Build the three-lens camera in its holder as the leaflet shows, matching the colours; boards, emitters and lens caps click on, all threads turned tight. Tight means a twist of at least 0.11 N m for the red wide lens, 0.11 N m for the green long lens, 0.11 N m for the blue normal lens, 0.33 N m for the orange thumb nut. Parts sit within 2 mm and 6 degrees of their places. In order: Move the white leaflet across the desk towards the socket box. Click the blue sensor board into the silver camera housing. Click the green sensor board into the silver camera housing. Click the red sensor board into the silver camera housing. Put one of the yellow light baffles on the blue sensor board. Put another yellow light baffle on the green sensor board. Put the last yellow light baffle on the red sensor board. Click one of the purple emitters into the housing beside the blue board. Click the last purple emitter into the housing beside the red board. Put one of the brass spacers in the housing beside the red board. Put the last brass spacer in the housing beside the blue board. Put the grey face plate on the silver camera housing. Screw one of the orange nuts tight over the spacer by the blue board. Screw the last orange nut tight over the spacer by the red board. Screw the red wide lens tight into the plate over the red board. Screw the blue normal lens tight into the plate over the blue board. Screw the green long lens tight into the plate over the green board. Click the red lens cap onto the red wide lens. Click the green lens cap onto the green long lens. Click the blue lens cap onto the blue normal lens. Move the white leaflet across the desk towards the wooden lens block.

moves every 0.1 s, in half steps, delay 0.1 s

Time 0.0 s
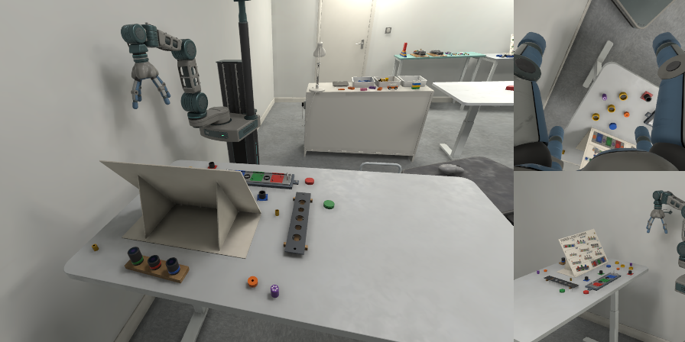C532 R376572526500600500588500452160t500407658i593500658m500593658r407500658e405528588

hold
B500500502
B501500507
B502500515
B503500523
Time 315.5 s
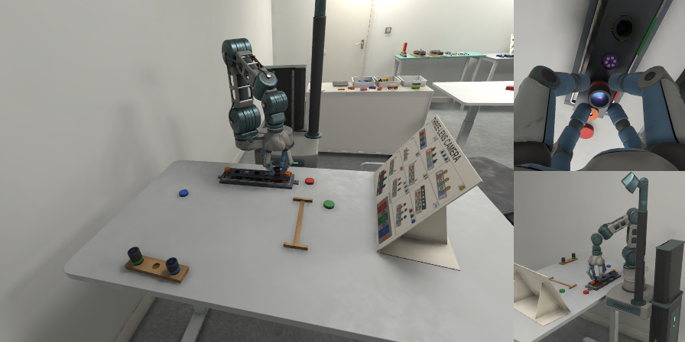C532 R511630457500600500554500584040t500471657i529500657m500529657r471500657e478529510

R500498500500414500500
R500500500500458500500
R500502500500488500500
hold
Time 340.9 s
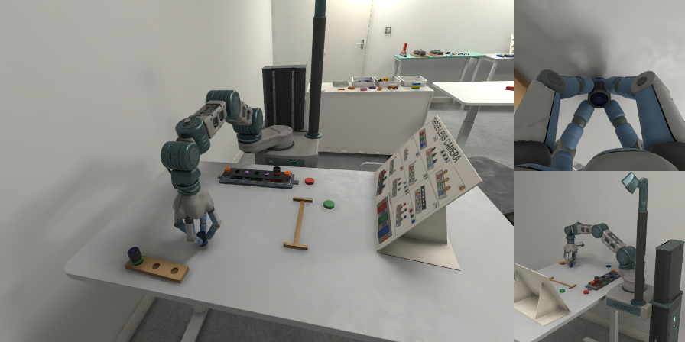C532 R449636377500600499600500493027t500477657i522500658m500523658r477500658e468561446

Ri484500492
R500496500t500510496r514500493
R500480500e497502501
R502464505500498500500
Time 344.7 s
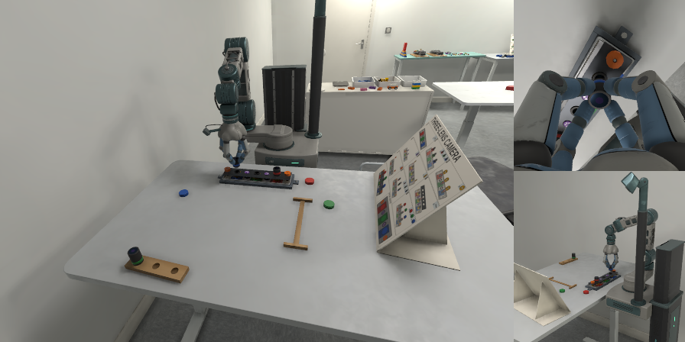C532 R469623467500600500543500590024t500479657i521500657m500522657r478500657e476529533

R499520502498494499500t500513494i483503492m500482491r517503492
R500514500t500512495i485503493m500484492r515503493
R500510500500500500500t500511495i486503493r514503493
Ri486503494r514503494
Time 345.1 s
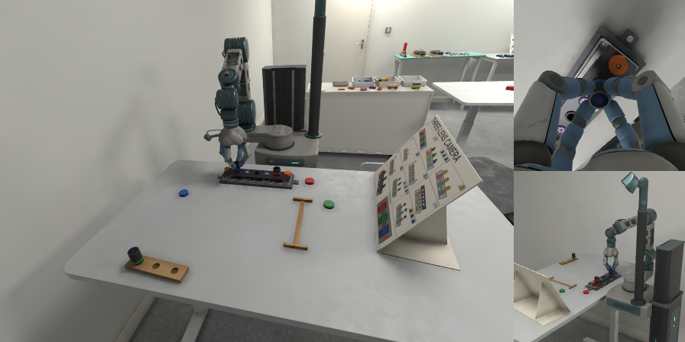C532 R469627467500600500537500593024t500479657i521500657m500522657r478500657e476529531

Ri485503493r515503493
Rt500513493i483503491m500481490r517503491
Rt500515492i481504490m500479489r519503490
R500502500500504500500i480504489r520504489
R500502500500524500500i480504490m500478489r520504490
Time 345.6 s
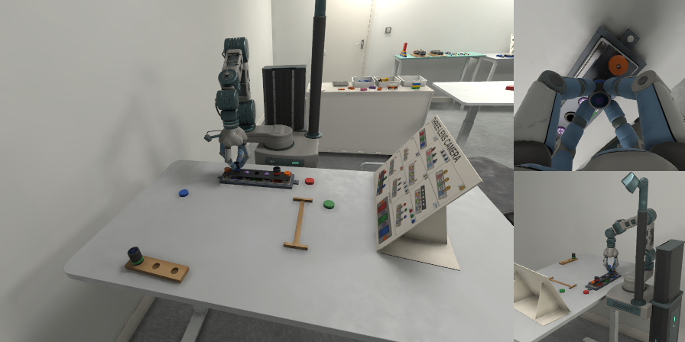C532 R470628467500600500537500593023t500480656i521500657m500522657r478500656e476529531

R500502500500548500500i480504490r520504490
R500502500500576500500i480504490r520504490
R500502500500596500500i480504490r520504490
R500502500500606500500i480504490r520504490
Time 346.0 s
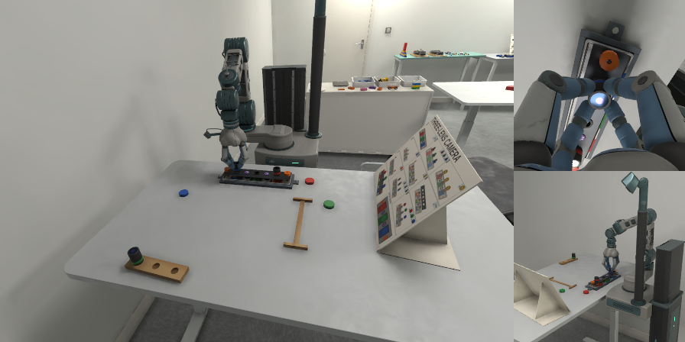C532 R469628467500600500572500570023t500480656i521500657m500522657r478500656e476529531

R500502500500608500500i480504490r520504490
R500502500500608500500i480504490r520504490
R500502500500608500500i480504490r520504490
R500502500500608500500i480504490r520504490e507504499
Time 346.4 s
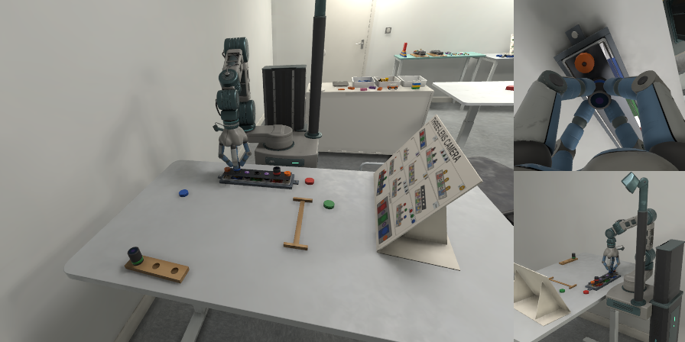C532 R469628467500600500600500498023t500480656i521500657m500522657r478500656e476529531

R500502500500608500500i480504490r520504490
R501502503500610500500i480504490m500479489r520504490
R499502497501608498500i480504490m500478488r520504490
R501502498500608500500i480504490r520504490
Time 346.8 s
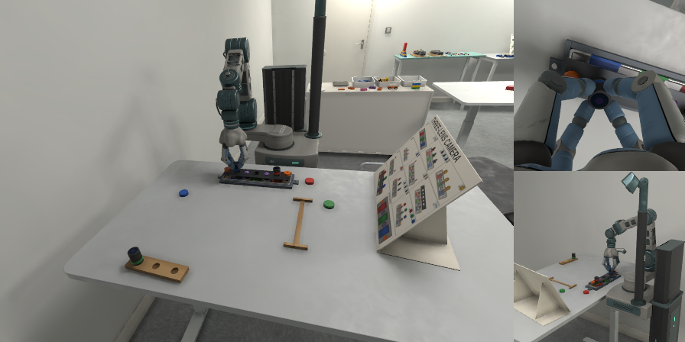C532 R470628468500600500561500421023t500480656i521500657m500522657r478500657e477529531

R500502500500608500500i480504490r520504490
R500502500500606500500i480504490r520504490
R500502500498606499500i480504490r520504490
R500502500498608499500i480504490r520504490
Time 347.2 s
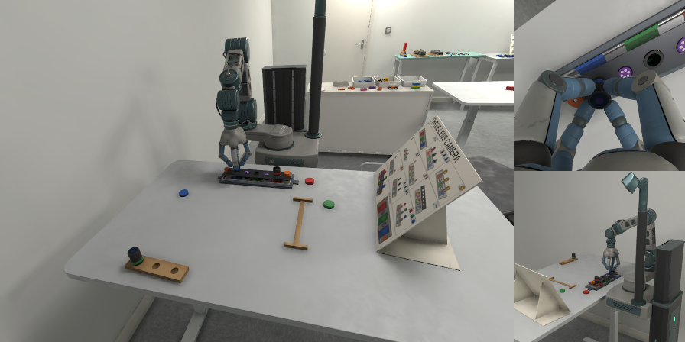C532 R470628468499600500496500400023t500480656i521500657m500522657r478500657e477529531

R500502500500608500500i480504490r520504490e507504499
R500502500501606498500i480504490r520504490
R500502500500606500500i480505490r520504490
R498502499500608500500i480505490m500479489r520505490
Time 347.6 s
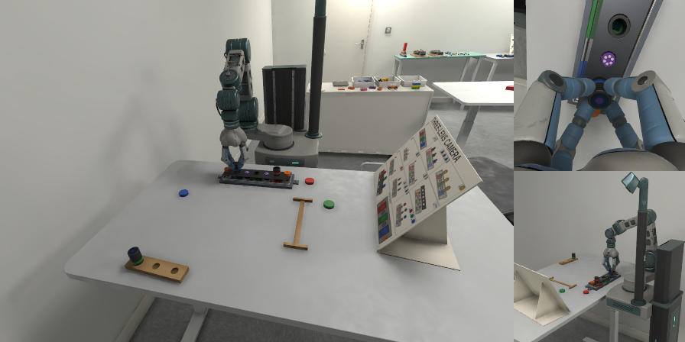C532 R470628468500600500426500433023t500480656i521500657m500522657r478500657e478529531

R500502500500608500500i480505490m500478489r520505490
R500502500498608499500i480505490m500478488r520505490
R500502500498606499500i480505490r520505490
R500502500500606500500i480505490r520505490e508506501
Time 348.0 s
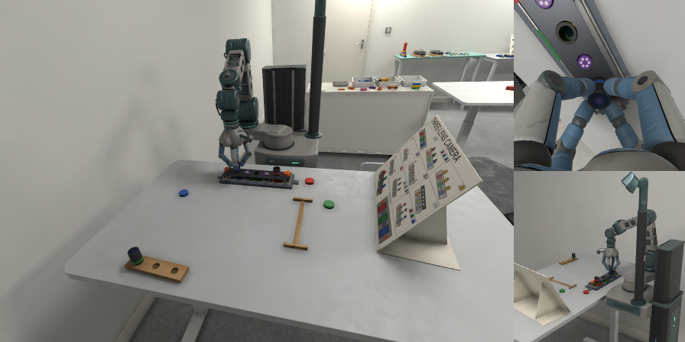C532 R470628467500600500400500506023t500480656i521500657m500522657r478500657e478530531

R500502500500608500500i480505490m500479489r520505490
R500502500500608500500i480505490r520505490
R498502499500606500500i480505490r520505490
R500502500500606500500i480505490r520505490
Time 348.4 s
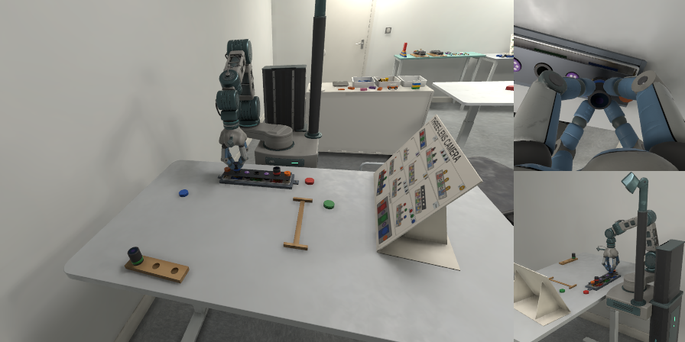C532 R470628467500600500434500576023t500480656i521500657m500522657r478500657e479530531

R500502500500600500500i480505490m500478488r520505490
R500502500500564500500i480505490r520505490
Ri480505490r520505490
Ri480505490m500479489r520505490
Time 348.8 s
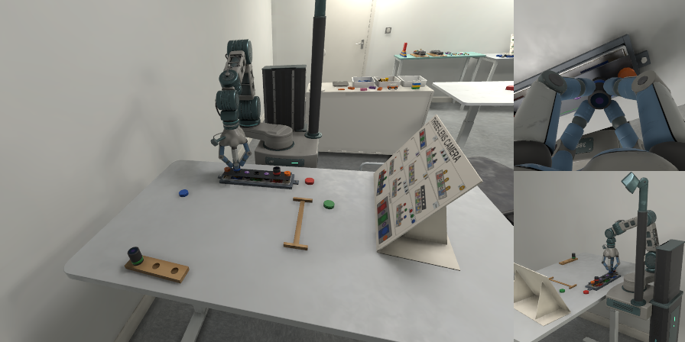C532 R470628467500600500486500599023t500480656i521500657m500522657r478500657e479531531

Ri480505490r520505490
Rt500511495i485503493m500484492r515503493
R500500500500496500500t500504499i495501498m500494498r505501498
R500500500500490500500t500499500i501500500m500501500r499500500
R500500500500474500500t500497500i503500500m500503500r497500500
R500500500500456500500t500495500i505500500m500505500r495500500
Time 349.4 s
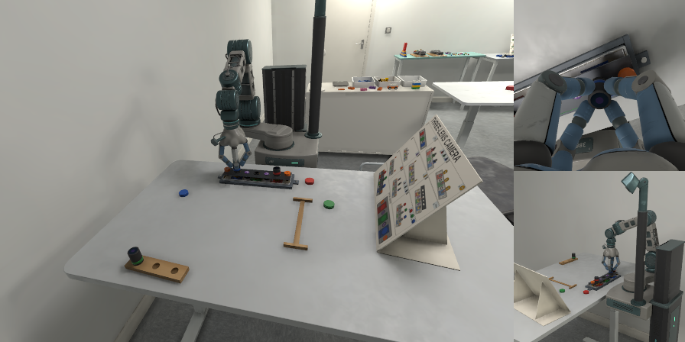C532 R470628467500600500484500599026t500478657i522500657m500523657r477500657e479531531

R500498500500428500500t500494500i506500500m500506500r494500500e504502502
R500498500500402500500m500504500r496500500
R502498501500392500500
R500500500500390500500
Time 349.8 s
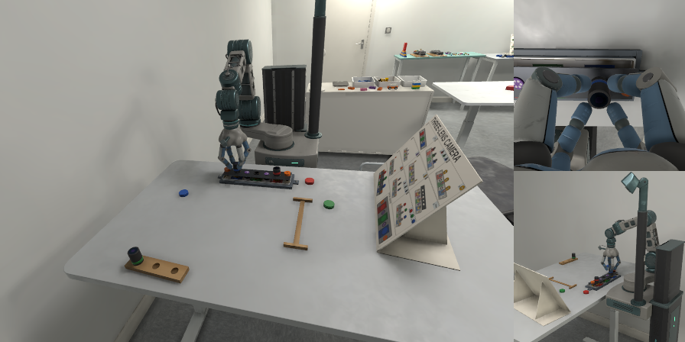C532 R470628468500600500438500578038t500472657i528500658m500529657r472500657e480531531

R498500499500390500500
R500500500500388500500
R500500500500388500500
R500500500500390500500
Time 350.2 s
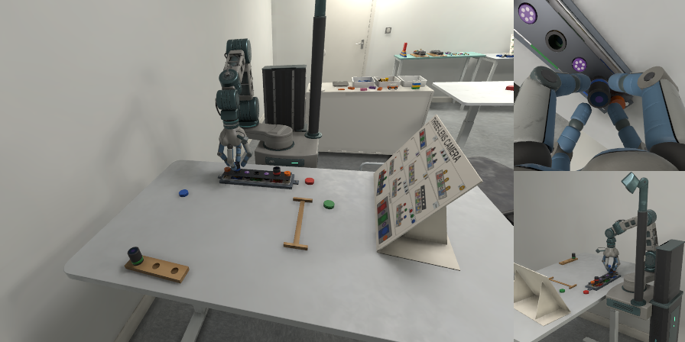C532 R470628467500600500400500508039t500471657i529500658m500529657r471500657e478530531

R500500500500390500500
R500500500502390501500
R500500500502390501500
R500500500502390501500
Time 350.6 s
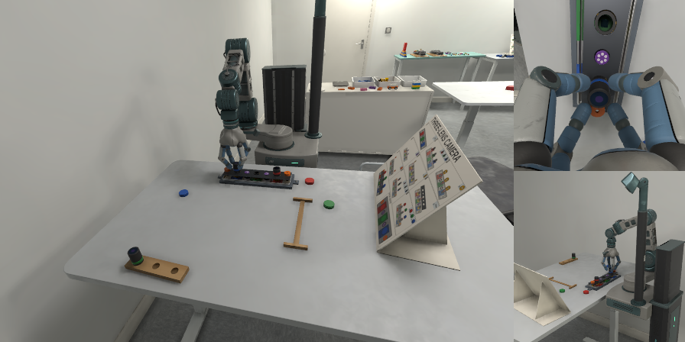C532 R469628467500600500426500432039t500471657i529500658m500529657r471500657e477529531

R500500500500390500500
R500500500500390500500
R500500500500390500500
R501500498500390500500
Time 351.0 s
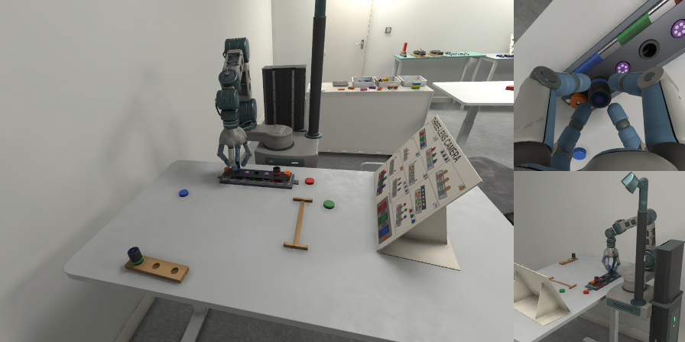C532 R469628468500600500499500400039t500471657i529500658m500529657r471500657e477529531

R500500500500390500500
R500500500499390502500
R500500500499390502500
R500500500502388501500
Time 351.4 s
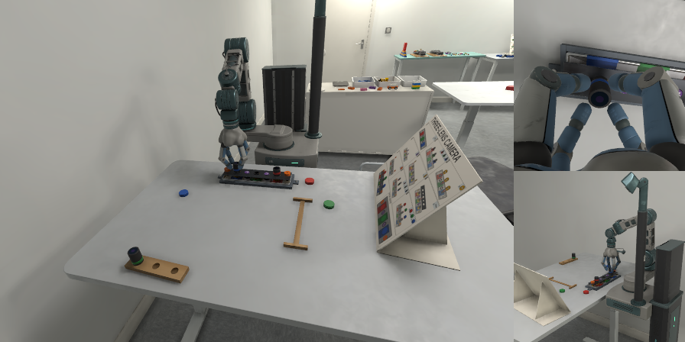C532 R469628467500600500572500431039t500471657i529500658m500529657r471500657e476529531

R500500500502390501500
R501500498500390500500
R500500500499390502500
R500500500499390502500
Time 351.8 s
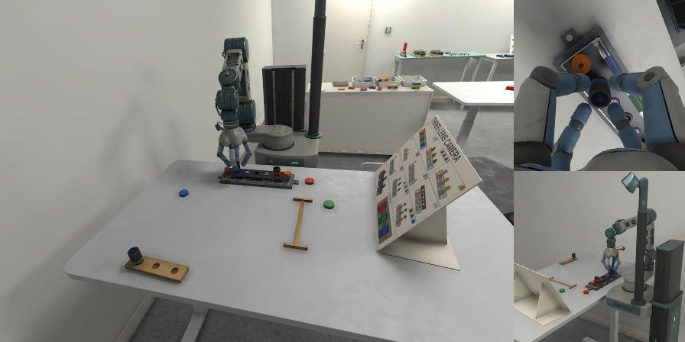C532 R470628467500600500600500506039t500471657i529500658m500529657r471500657e476529531

R500500500500390500500
R500498500500396500500
R500500500500434500500
R502500501500476500500
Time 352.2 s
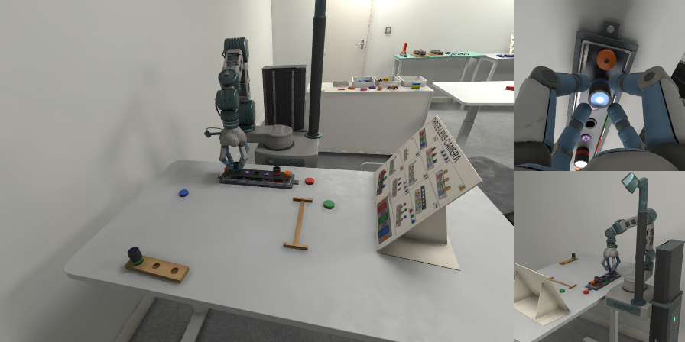C532 R469628467500600500565500576039t500471657i529500658m500529657r471500657e476529531

hold
R500500500
Rt500504501i495500500m500495501r505500501
R500500500500504500500m500491501r509500501
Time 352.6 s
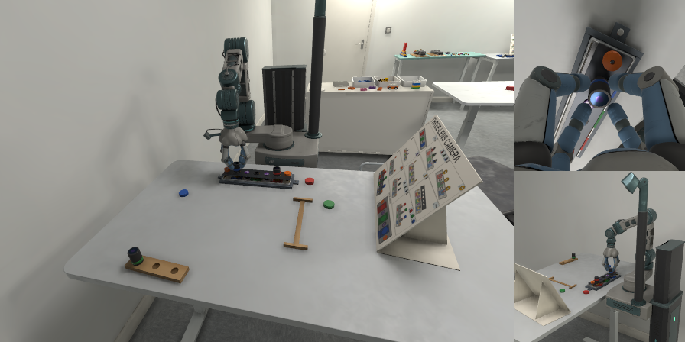C532 R470628467500600500557500582037t500472657i528500658m500528657r472500657e476529531

R500502500500510500500t500505500i495500500m500495500r504500500
R500502500500526500500t500506500i495500500m500495500r505500500
R500502500500544500500t500502499i497500499m500496498r503500498
R500502500500572500500t500504497i493500496m500491496r509500496
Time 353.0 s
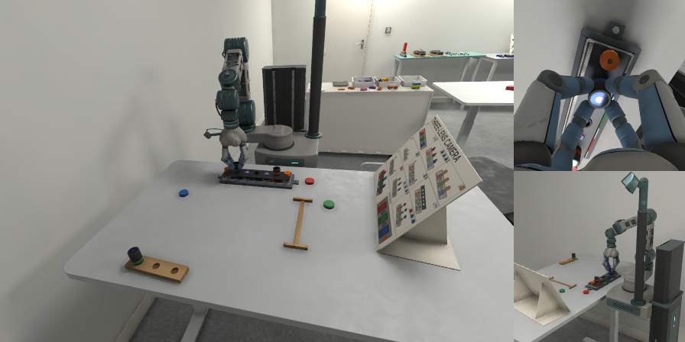C532 R470628467500600500567500574027t500477658i524500658m500523658r477500658e476529531

R500502500500596500500t500508496i488500494m500485493r514500494
R498500499500608500500t500509496i486500493m500484492r515500493
R498500499500610500500m500485493
R500500500500612500500
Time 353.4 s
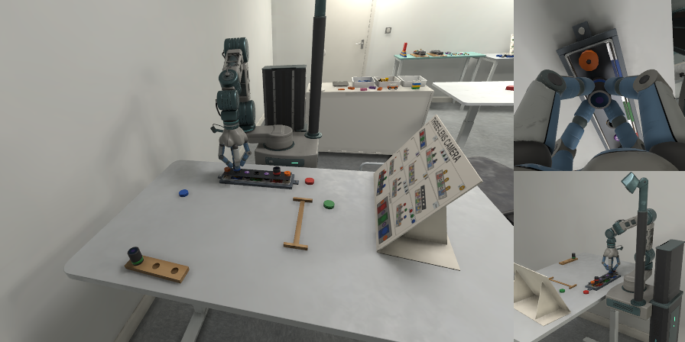C532 R470628467500600500599500513024t500478657i522500657m500522657r479500657e476529531

R500500500500612500500
R500500500500610500500
R500500500500610500500
R500500500501610498500
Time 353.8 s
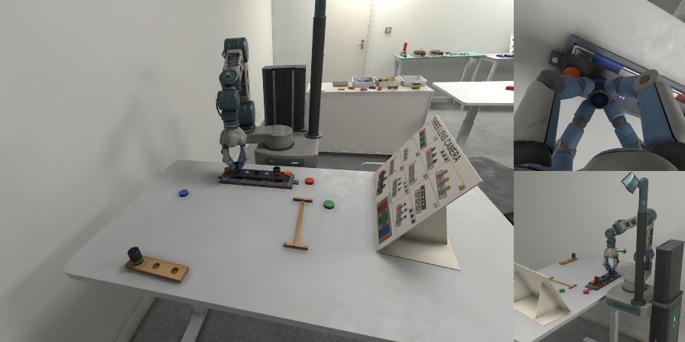C532 R470628467499600500577500436024t500478657i522500657m500522657r479500657e476529531

R500500500501610498500
R500500500500610500500
R500500500500612500500
R500500500500612500500
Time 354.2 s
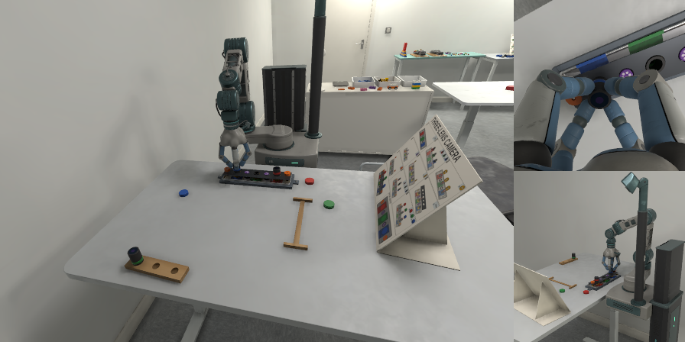C532 R469628467499600500506500400024t500478657i522500657m500522657r479500657e476529530

R500500500500610500500
R500500500500610500500
R500500500498610499500
R501500498498610499500
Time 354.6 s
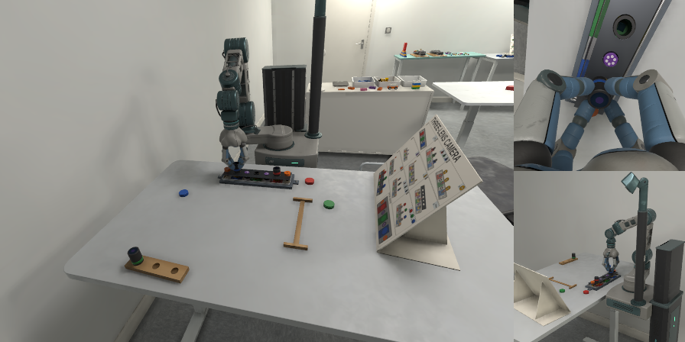C532 R469628467500600501431500428024t500478657i522500657m500522657r479500657e476529530

R501500498500610500500
R501500498500610500500
R500500500500612500500
R500500500498612499500
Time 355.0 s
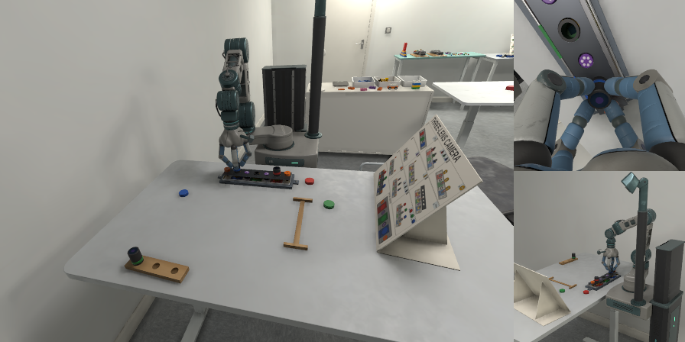C532 R470628467500600501400500501024t500478657i522500657m500522657r479500657e477529530

R500500500500610500500
R500500500500610500500e496496500
R500500500500610500500
R500500500497610501500
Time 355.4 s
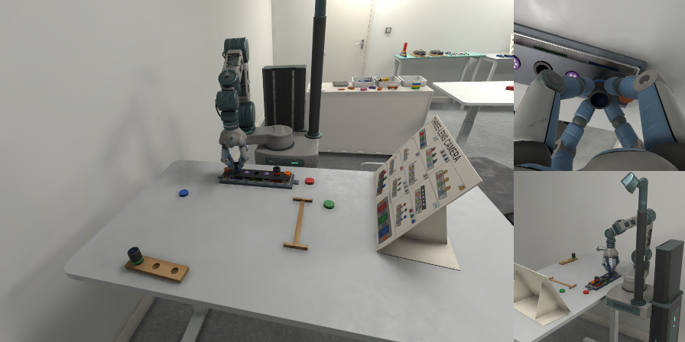C532 R470628467500600501433500574024t500478657i522500657m500522657r479500657e476529530

R499500497500604500500
R498500499500566500500
R500500500500524500500
hold
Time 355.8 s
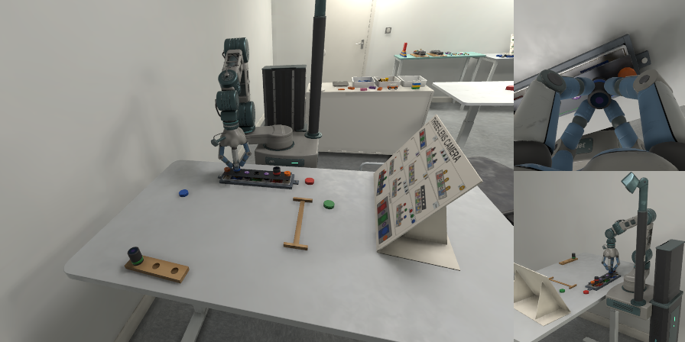C532 R470628467500600500486500599024t500478657i522500656m500522657r479500657e476529530

hold
R500498500500496500500t500506498i490500496m500488495r511500495
R500498500500490500500t500502499i497500498m500496498r504500498
R500498500500474500500t500499500i501500500m500501500r499500500
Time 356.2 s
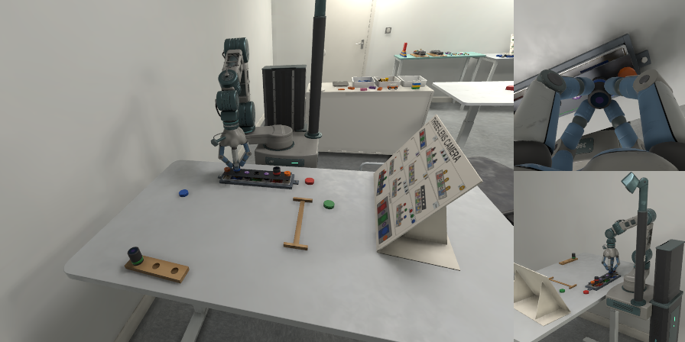C532 R470628467501600500483500599025t500478657i523500657m500522657r478500657e476529530

R500496500500456500500t500497500i503500500m500503500r497500500
R500496500500428500500t500495500i505500500m500505500r495500500
R500498500500404500500t500494500i506500500m500507500r493500500
R500500500500392500500t500496500i504500500m500505500r495500500
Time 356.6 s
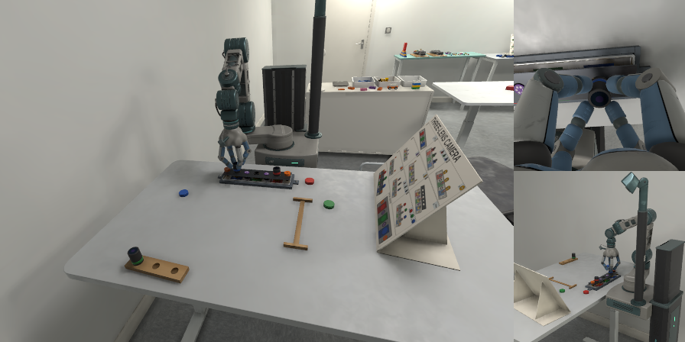C532 R470628467500600500446500584033t500474657i526500657m500526657r475500657e476529531

R500500500500390500500
R500500500500390500500
R500500500500390500500i500500501
R500500500500388500500
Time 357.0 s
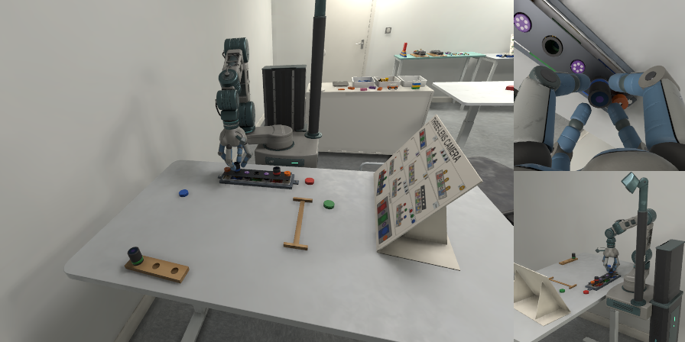C532 R470628467500600500402500518040t500471657i529500657m500530658r471500657e476529531

R500500500500388500500
R500500500500390500500
R500500500500390500500
R500500500500390500500
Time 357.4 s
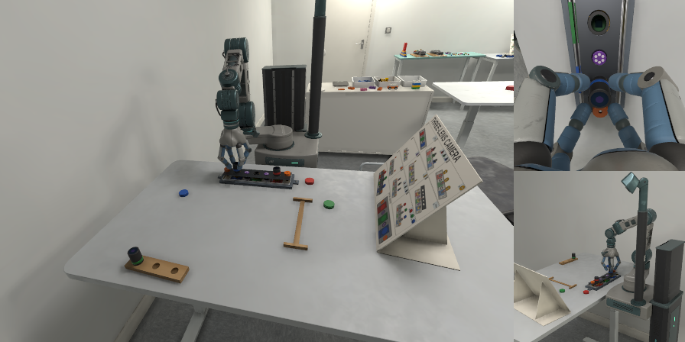C532 R470628467500600500420500440040t500471657i529500658m500530658r471500657e476529531

R500500500500390500500
R500500500502390501500
R500500500502390501500
R500500500500390500500
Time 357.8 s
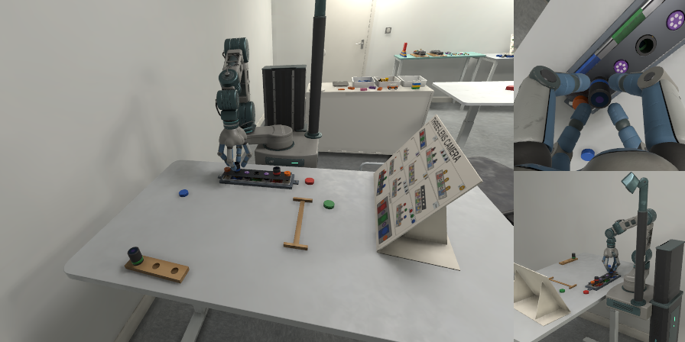C532 R470628467500600500489500401040t500471657i529500658m500530658r471500657e476529531

R500500500500390500500
R500500500500390500500
R501500498500388500500
R500500500499390502500
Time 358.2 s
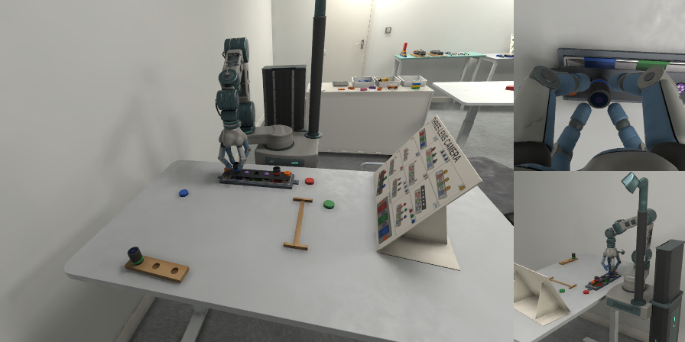C532 R470628467500600500573500431040t500471657i529500658m500530658r471500657e476529531

R500500500499390502500
R500500500500390500500
R500500500500390500500
R500500500500390500500
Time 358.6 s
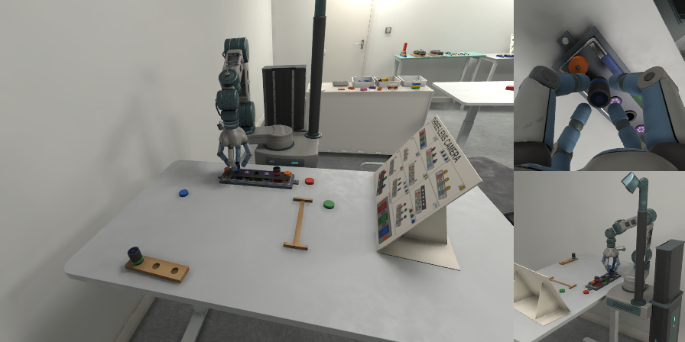C532 R470628467500600500600500506040t500471657i529500658m500530658r471500657e476529531

R500500500500388500500
R500500500499390502500
R500500500499398502500
R500498500500434500500
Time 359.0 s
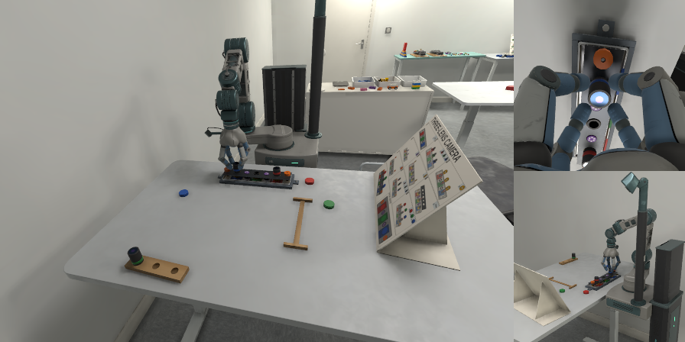C532 R470628467500600500572500570040t500471657i529500658m500530658r471500657e476529531

hold
hold
hold
R500502500500504500500t500509501i494500500m500495500r504500500
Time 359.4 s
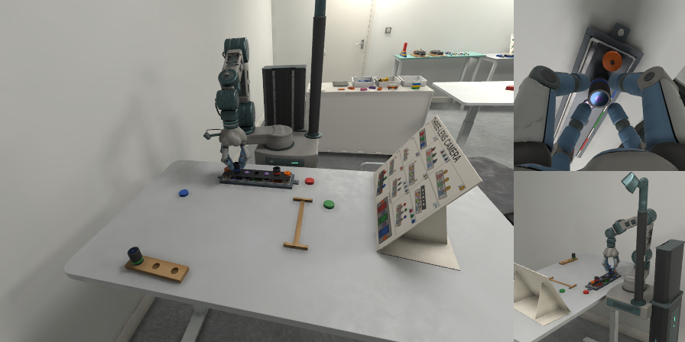C532 R470628467500600500556500583040t500471657i529500658m500530658r471500657e476529531

R500502500500510500500
R500502500500526500500t500505500i494500500m500495500r504500500
R500502500500544500500i494500500m500495500r504500501
R501502503500572500500i499500500m500495500r504500500
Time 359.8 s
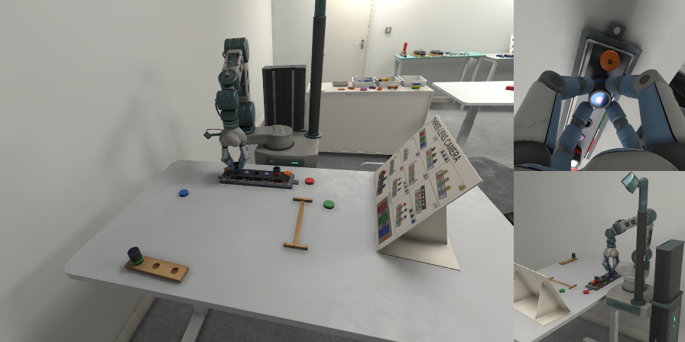C532 R469628467500600500571500570028t500477658i523500658m500524658r475500657e476529531

R502502501500596500500m500499500r505500500
R500502500500608500500t500505498i493500497m500495498r505500498
R500500500500610500500t500509496i487500494m500490495r509500495
R500500500500610500500t500511495i482500492m500485493r513500493
